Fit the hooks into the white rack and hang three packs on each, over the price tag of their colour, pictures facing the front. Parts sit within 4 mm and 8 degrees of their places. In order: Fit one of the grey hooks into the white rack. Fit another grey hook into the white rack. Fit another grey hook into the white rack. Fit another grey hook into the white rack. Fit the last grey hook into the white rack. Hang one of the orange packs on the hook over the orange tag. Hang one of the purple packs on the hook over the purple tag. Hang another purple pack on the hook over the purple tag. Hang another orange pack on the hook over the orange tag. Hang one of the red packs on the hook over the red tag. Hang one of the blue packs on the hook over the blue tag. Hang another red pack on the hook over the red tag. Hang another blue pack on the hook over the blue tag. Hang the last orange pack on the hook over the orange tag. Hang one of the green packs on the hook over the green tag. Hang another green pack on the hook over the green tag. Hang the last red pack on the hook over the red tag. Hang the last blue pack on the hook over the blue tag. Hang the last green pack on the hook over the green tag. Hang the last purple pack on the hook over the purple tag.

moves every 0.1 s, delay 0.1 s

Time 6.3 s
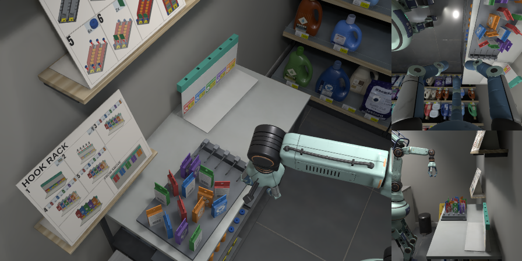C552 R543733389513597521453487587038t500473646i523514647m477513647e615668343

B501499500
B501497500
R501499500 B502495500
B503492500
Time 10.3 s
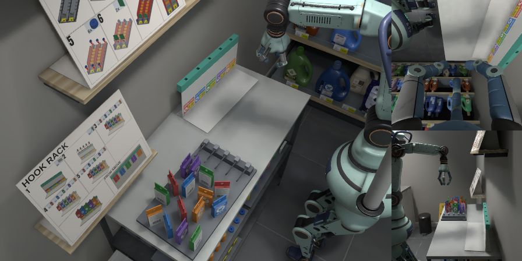C552 R566733517513597521453488587038t500473646i523514647m477513647e639668471

B507480500
B506483500
B506485500
B505487500
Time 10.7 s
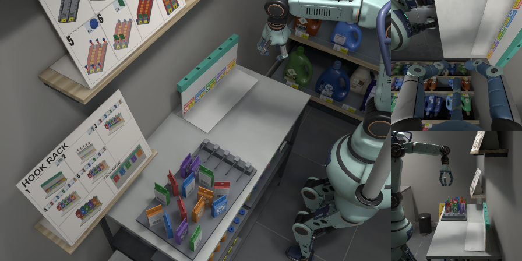C552 R568733526513597521453488588038t500473646i523514647m477513647e640668479

B504490500
B502492500
B502495500
B501497500
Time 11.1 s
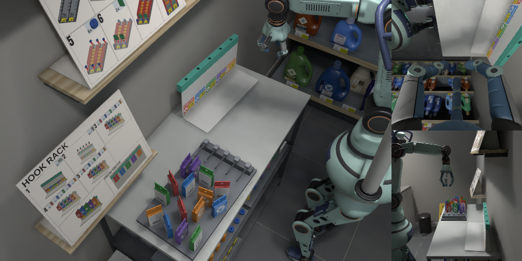C552 R569733529513597521453488588038t500473646i523514647m477513647e641668483

hold
hold
R499501499
R493508495
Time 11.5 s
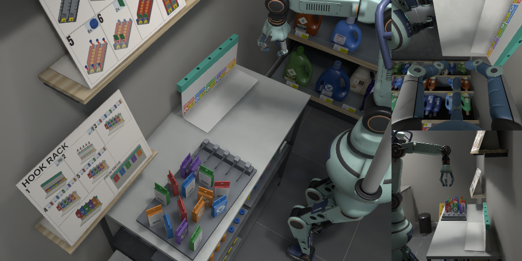C552 R569733529513597521453487588038t500473646i523514647m477513647e641668483

R486517491
R477527486
R471534481500501500500
R467540478
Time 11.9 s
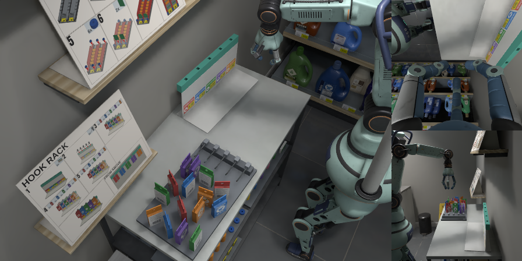C552 R559744524514597521454488588038t500473646i523514647m476513647e633670485

R466542477
R465542477500501501500
R464542477
R464543476499501501500
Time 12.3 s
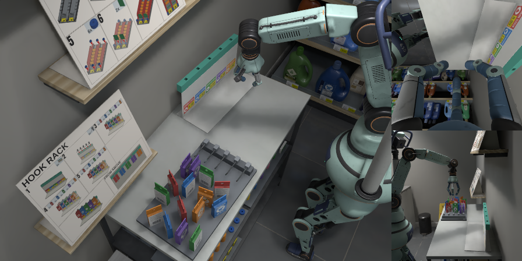C552 R544762514514597521455487588038t500473646i523514647m476513647e617676485

R464543476
R464543477
R465542477500501500500
R464542477
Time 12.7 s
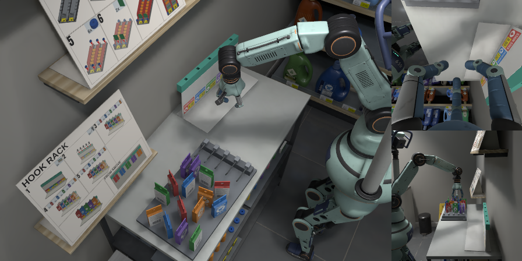C552 R529781504515597520456488589038t500473646i523514647m476513647e600688483

R464543477
R464543477
R466542478500501502500
R472541482
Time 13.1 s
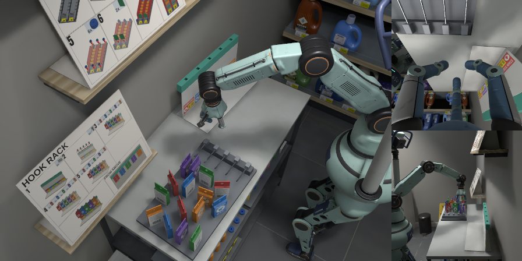C552 R513800494515597520457488590038t500473646i523514647m476513647e584704479

R480538487
R489531494499500501500
R496523499
R499512500
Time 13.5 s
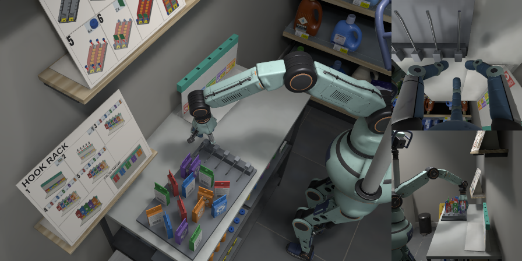C552 R508813490514597520458488590038t500473646i523514647m476513647e577715477

R500505500
hold
hold
R499507502
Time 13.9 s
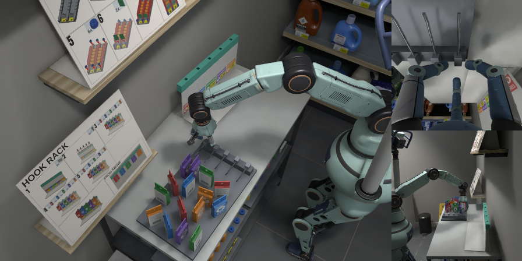C552 R508815490514597519458488590038t500473646i523514647m476513647e577715478

R499515503
R499518502
R499515501t500505500i496497500m505497500
R500509500t500510500
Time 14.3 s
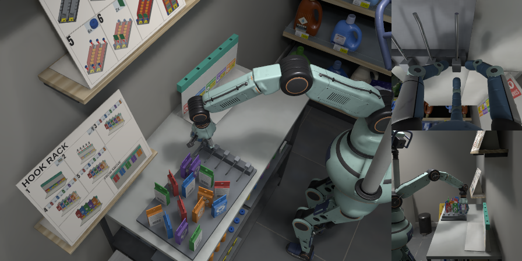C552 R507821491514597519458488590036t500474646i523513647m477513647e575719478

Rt500505500i496498500m505497500
Rt500505500i495498500m505497500
Ri496498500m504498500
Rt500501500i499499500m501499500
